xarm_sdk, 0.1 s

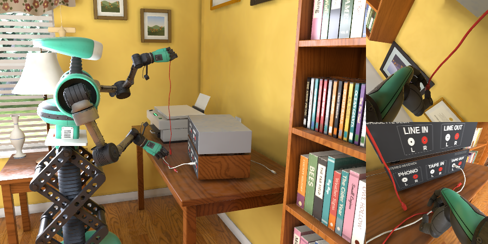R 490 45 789, 54 37 -75, 58 -81 2, 12, tips 18 27 107, 17 66 108, 6 43 74, -10 40 66, -21 39 59. L 572 108 1367, 76 60 26, -62 79 -1, 1, tips 17 -34 107, 18 -56 108, 6 -45 63, -10 -43 56, -22 -42 51. Base. Camera 47 -1669 1380, 30 93 -22, 95 -31 0
right.set_servo_cartesian([489.6, 45.5, 788.6, 178.3, -41.0, 36.7])
right.set_gripper_position(109)
right.move_thumb(17.6, 27.4, 106.8)
right.move_index(17.4, 66.2, 107.9)
right.move_middle(6.4, 43.3, 73.8)
right.move_ring(-9.9, 39.8, 66.2)
right.move_little(-21.2, 39.0, 59.4)
left.set_servo_cartesian([572.4, 108.3, 1366.6, -1.4, 74.8, 36.7])
left.set_gripper_position(13)
left.move_thumb(17.2, -34.1, 106.6)
left.move_index(18.5, -56.5, 108.1)
left.move_middle(6.4, -44.6, 62.6)
left.move_ring(-9.8, -42.8, 55.5)
left.move_little(-21.8, -41.6, 50.8)
base.move(0.0, 0.0, 0.0)

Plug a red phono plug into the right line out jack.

right.set_servo_cartesian([512.3, 62.8, 783.1, 176.2, -43.4, 38.1])
right.move_thumb(17.6, 27.3, 106.9)
right.move_index(17.3, 66.2, 108.0)
right.move_middle(6.4, 43.2, 73.7)
right.move_ring(-10.0, 39.7, 66.2)
right.move_little(-21.2, 38.8, 59.0)
left.set_servo_cartesian([572.4, 108.4, 1366.7, -1.4, 74.8, 36.7])
left.set_gripper_position(0)
left.move_thumb(17.4, -39.7, 104.0)
left.move_index(19.3, -50.8, 104.6)
left.move_middle(6.4, -44.3, 63.3)
left.move_ring(-9.9, -42.8, 55.7)
left.move_little(-21.4, -41.4, 51.0)
